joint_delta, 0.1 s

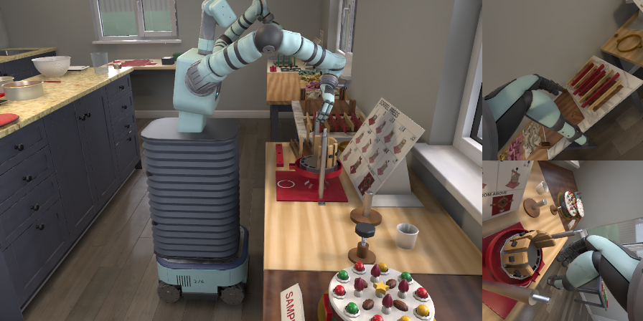R joints 127 57 -126 84 -119 127 -108, 509 -326 246, -37 -1 -93, 4 -100 -1, 29, tips 13 18 105, 18 59 105, 3 60 105. L joints -9 100 64 110 138 -116 66, 377 415 429, 0 0 -100, -100 0 0, 81, tips 13 10 103, 18 -89 104, 3 -90 105. Torso joints 203. Base. Camera 322 -1637 629, -7 92 -39, 100 6 -2

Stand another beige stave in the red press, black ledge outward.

R521492497465502551482502t500500500i500501500m500501500 L500500498500498503498500 B500500500
